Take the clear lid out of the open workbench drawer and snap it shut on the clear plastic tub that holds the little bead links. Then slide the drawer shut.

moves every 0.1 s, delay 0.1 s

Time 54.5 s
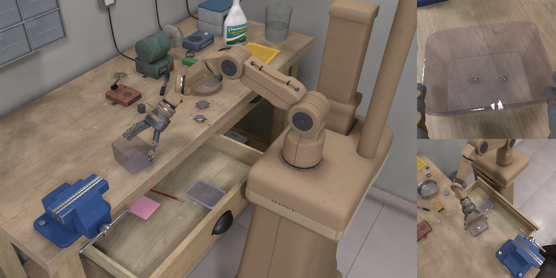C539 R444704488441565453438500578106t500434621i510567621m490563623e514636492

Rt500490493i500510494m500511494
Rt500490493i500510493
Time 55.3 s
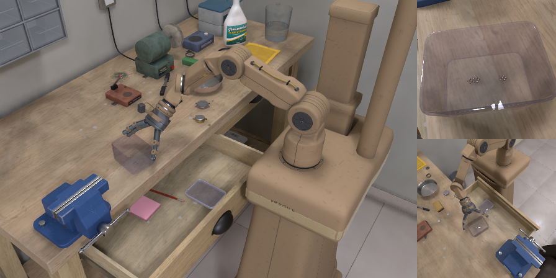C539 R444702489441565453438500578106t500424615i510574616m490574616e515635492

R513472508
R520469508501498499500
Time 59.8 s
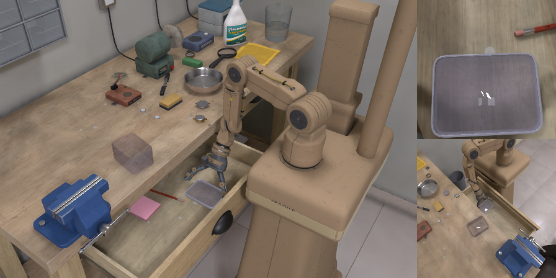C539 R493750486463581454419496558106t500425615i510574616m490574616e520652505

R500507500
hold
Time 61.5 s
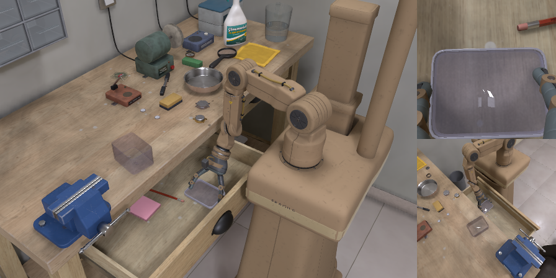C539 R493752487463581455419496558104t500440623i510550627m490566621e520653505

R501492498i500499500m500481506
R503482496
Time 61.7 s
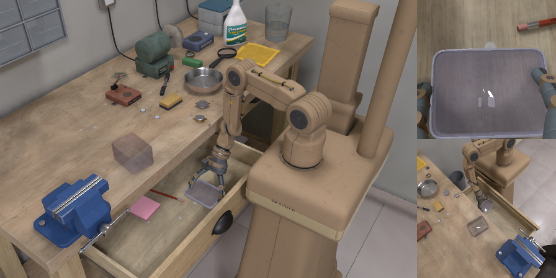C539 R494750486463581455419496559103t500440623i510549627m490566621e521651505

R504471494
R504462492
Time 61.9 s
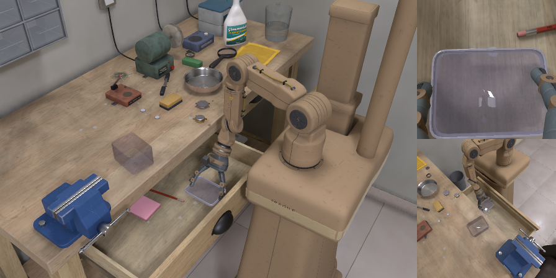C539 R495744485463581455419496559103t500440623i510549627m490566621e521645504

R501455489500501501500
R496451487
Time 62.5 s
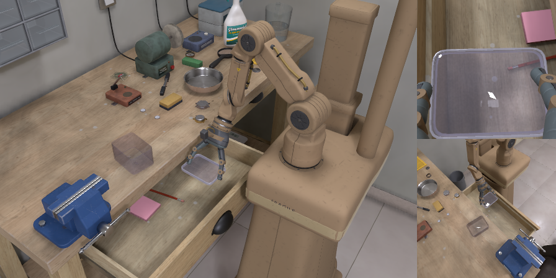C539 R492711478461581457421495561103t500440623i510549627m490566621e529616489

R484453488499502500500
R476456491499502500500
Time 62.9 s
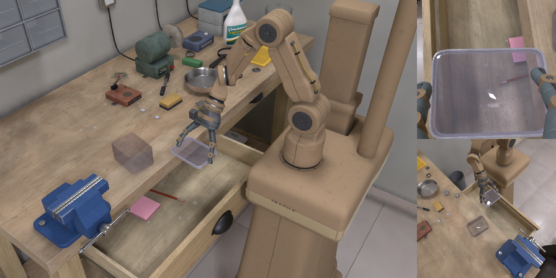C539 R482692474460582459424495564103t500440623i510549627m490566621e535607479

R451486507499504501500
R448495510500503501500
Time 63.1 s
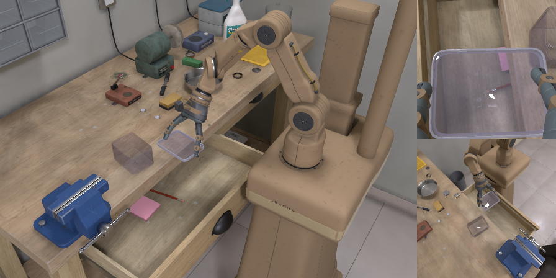C539 R472689476458581459426495567103t500440623i510549627m490566621e531609479

R447501512500503501500t500511503m500479506
R448503513500504501500
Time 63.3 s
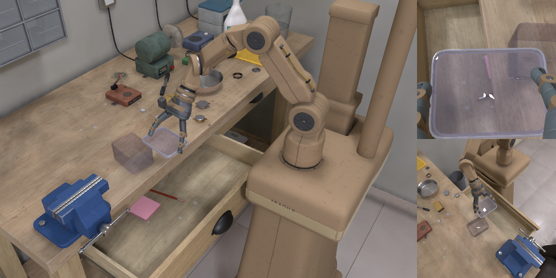C539 R460689479458581460427495568103t500440623i510549627m490566621e524615481

R452504512500504501500
R458505510500503501500
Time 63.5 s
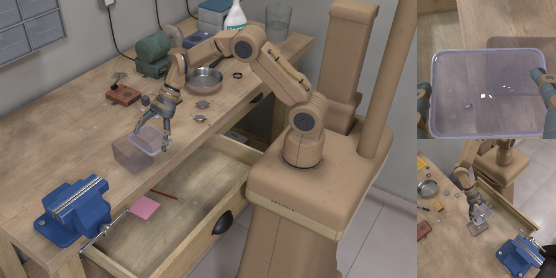C539 R450690482457581461428496570103t500440623i510549627m490565622e518622483

R468508506
R478510503
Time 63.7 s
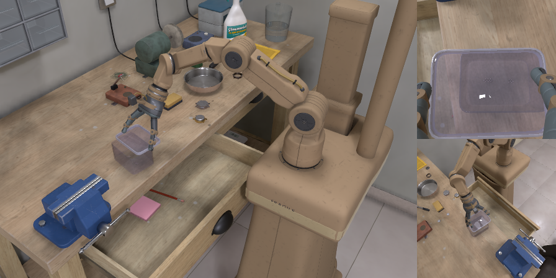C539 R443692483457581461429496570103t500440623i510549627m490565622e514629484

R488507501
R496503500500501501500
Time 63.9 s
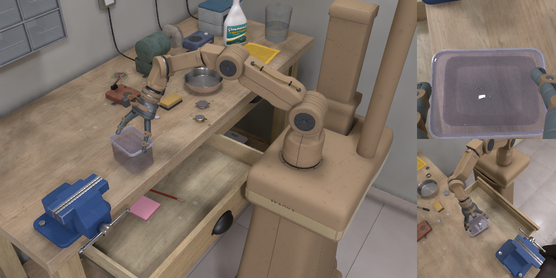C539 R440693484456581461429495570103t500440623i510549627m490565622e512633484

hold
hold
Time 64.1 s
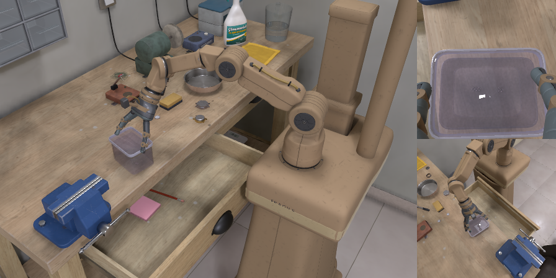C539 R440693484456581462430495571103t500440623i510549627m490565622e512633484

R500503499500501500500
R500506499
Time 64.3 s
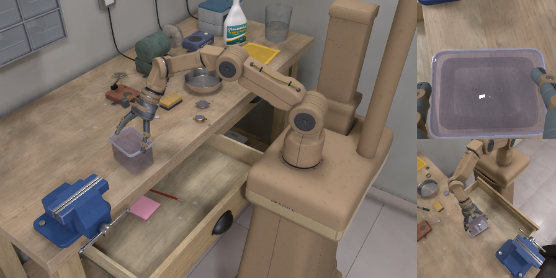C539 R440694484455581462430495571103t500440623i510549627m490565622e512633484

R500506499
R500505499
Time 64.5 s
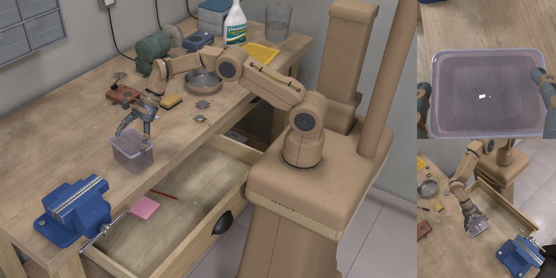C539 R440695484455581462430495572103t500440623i510549627m490565622e512633484

R500504500
R499503500t500511503m500478507
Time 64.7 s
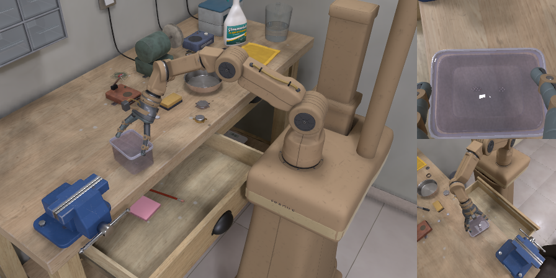C539 R440696484455581462430495572103t500440623i510549627m490565622e511634485

R499502499
hold
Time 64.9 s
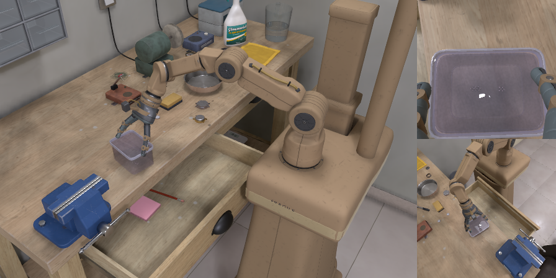C539 R440697484455581462430495572103t500439623i510549627m490565622e511634485

hold
Rt500494498m500505498
Rm500509495
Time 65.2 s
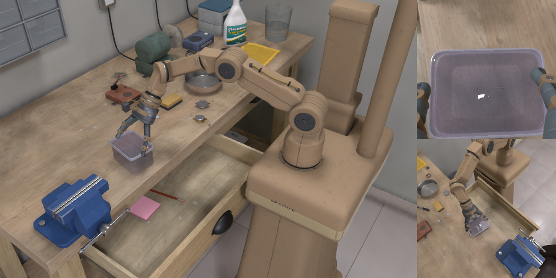C539 R440697484455581462430495572105t500438622i510549627m490565622e511634485

Rt500493497m500510495
Rt500494497m500506497
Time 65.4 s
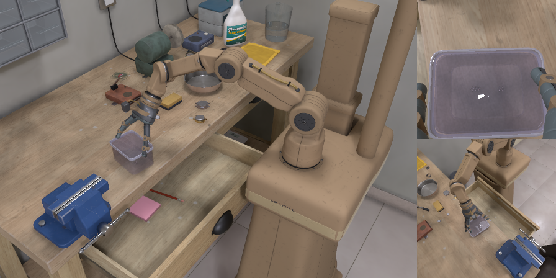C539 R440697484455581462430495572106t500433621i510549627m490571619e511634485

Rt500497498m500499500
Rt500499500m500497501
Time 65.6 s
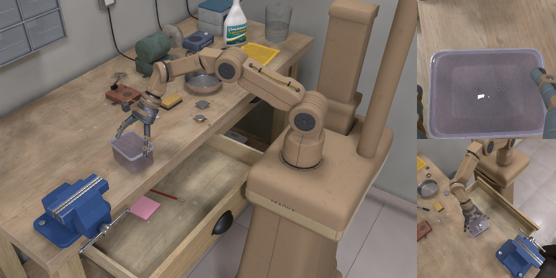C539 R440697484455581462430495572106t500430619i510549627m490572619e511634485

Rt500501500m500497501
Rm500499501
Rt500501500
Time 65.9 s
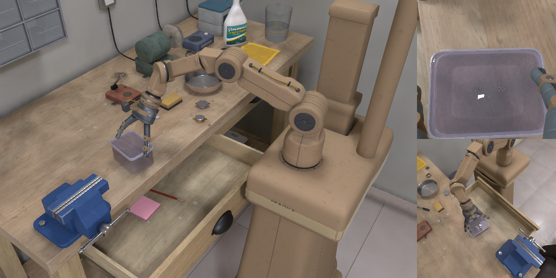C539 R440697484455581462430495572106t500431620i510549627m490571619e511634485

hold
hold
R500495499t500505503i500514496m500492503
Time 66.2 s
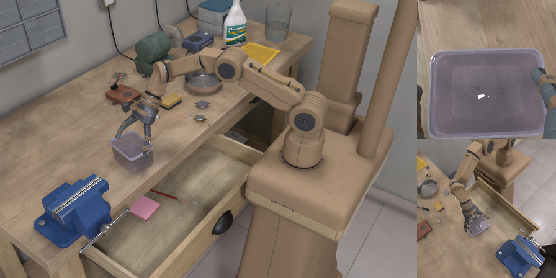C539 R440697484455581462430495572106t500431619i510549627m490570620e511634485

R500491499
R500490499
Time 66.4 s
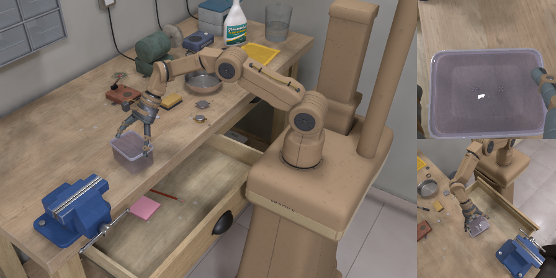C539 R440695484455581462430495572106t500433621i510555626m490567621e512633484

R500491499m500498501
hold
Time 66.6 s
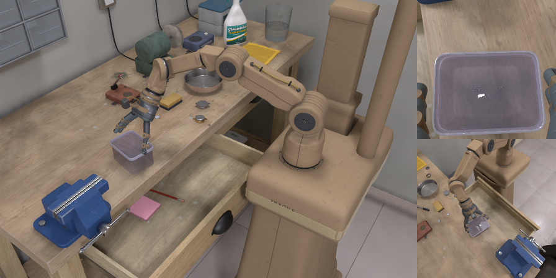C539 R440693484455581462430495572106t500436622i510562624m490563623e512632484

R499498499
hold
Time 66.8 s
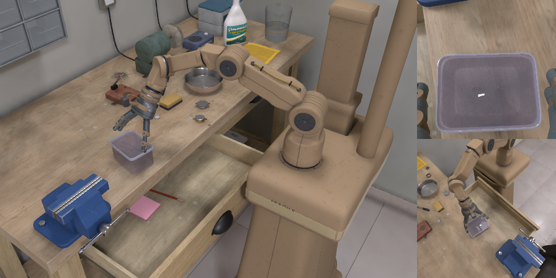C539 R440692484455581462430495572106t500436622i510562623m490563623e512632484

hold
R495500505502502502500t500503500i500497500m500497500
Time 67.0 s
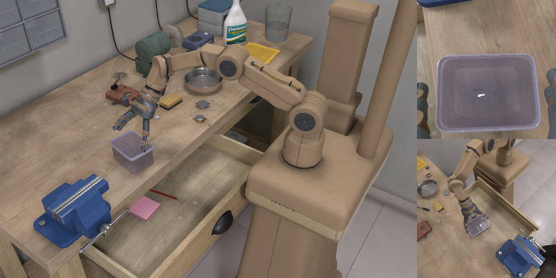C539 R440692484455581462430495572106t500436622i510562623m490563623e512632484

R491499512504503504500t500505500i500495500m500495500
R488498516506504505500m500495500
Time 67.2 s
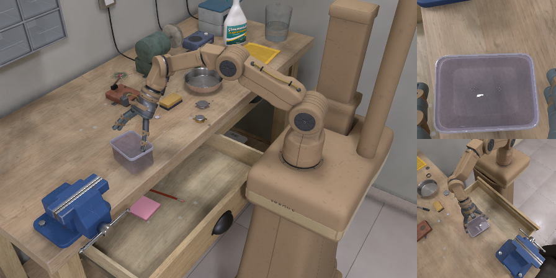C539 R438692486453581465432492573106t500438623i510560623m490561623e512633485

R486498518508504506500i500501500m500499500
R487499516507504505500t500504501i500497501m500496501
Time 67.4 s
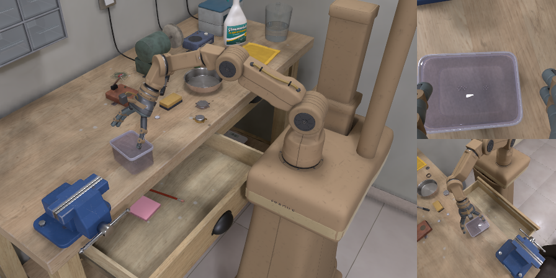C539 R435692490449580470434486574102t500441623i510558623m490558623e512634485

R489499513505503504500t500501500i500499500m500499500
R493501508504502503500t500503501i500497501m500497501
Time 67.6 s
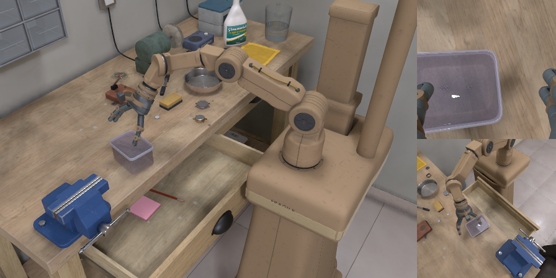C539 R433691493445580475437480575100t500443623i510558624m490557624e511636486

R496504504t500508502i500494502m500493502
R498506501501501501500t500501500i500501500m500499500
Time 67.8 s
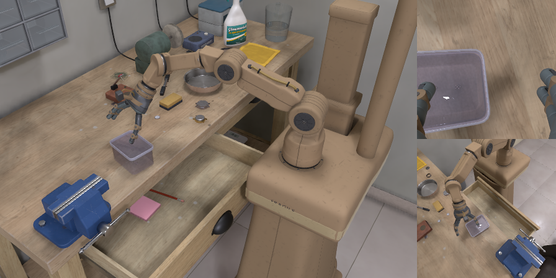C539 R431692495443579478438477575098t500444623i510556624m490556624e511636486

R499507500t500504500i500497500m500497500
R500508499t500495498i500503498m500504498
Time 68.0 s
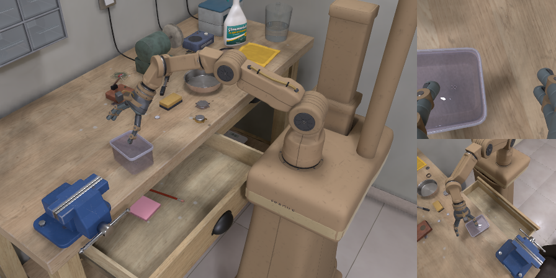C539 R431693496443579478439476576093t500447624i510555625m490553625e511637486

R499510499t500494498m500504499
R498510499t500492498
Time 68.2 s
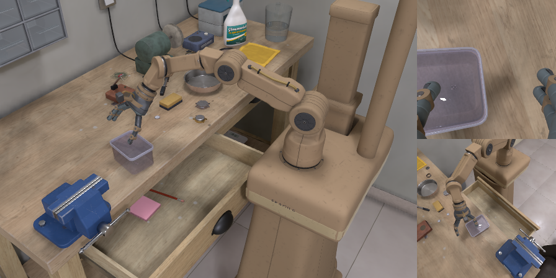C539 R431693495442579478439477576092t500448623i510555624m490554624e511637486

Rt500491498
Rt500489498
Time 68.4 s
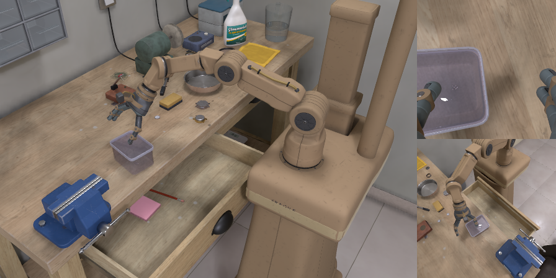C539 R431694495443579477439478576094t500448623i510557623m490557623e511637486

R498508499t500488497
R498507499t500496498i500497500m500498500
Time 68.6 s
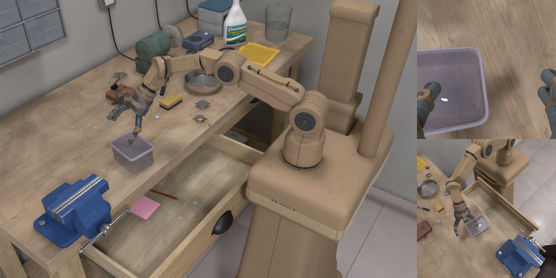C539 R431694496443579477439478577095t500448623i510557623m490557623e511637486

R498498499t500500499i500495500m500496500
R499487497t500501499i500495500m500496500
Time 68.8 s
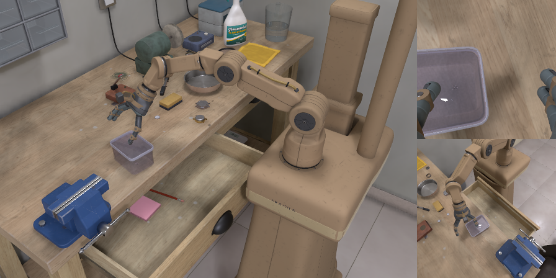C539 R431693495443579477439478576093t500447622i510554623m490555623e511637486

R505478486502498502500t500503500i500495500m500496500
R514478474i500495500m500496500
